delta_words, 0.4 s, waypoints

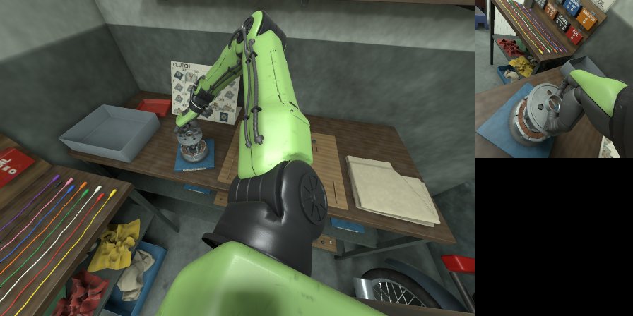R -215 505 520, 0 100 1, -98 0 -22, 20, tips 17 22 106, 17 70 108, 7 45 62, -10 42 56. Base. Head -66 52. Camera 645, 0 79 61, 100 0 0

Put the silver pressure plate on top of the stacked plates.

R left 1 down 42 away 1 tipaway 0 close 15t498506498i501493498m500500500r500500500 B500500500
